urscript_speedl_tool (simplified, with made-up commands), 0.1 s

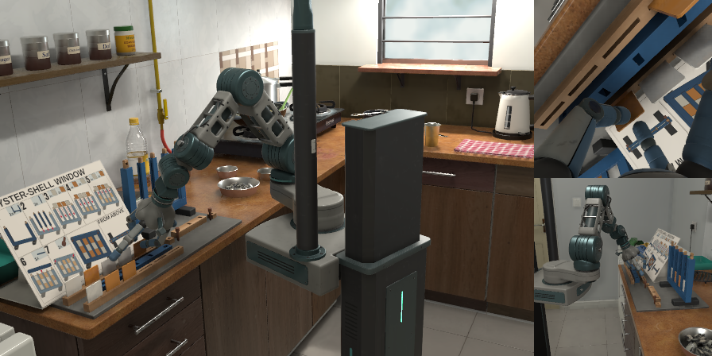R -369 661 1537, -44 87 24, -76 -50 42, 14, tips 0 0 152, 126 0 136, 0 32 157, -127 0 135. Base. Camera 1548, -1 30 95, 100 4 0

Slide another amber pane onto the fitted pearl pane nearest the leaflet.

speedl(in_tool([0.004, 0.003, 0.044, 0.00, 0.00, 0.00]), a=5)
rq_move(233)
set_thumb([0.000, 0.000, 0.000])
set_index([0.000, 0.000, 0.000])
set_middle([0.000, 0.000, 0.000])
set_ring([0.000, 0.000, 0.000])
set_base([0.000, 0.000, 0.00])
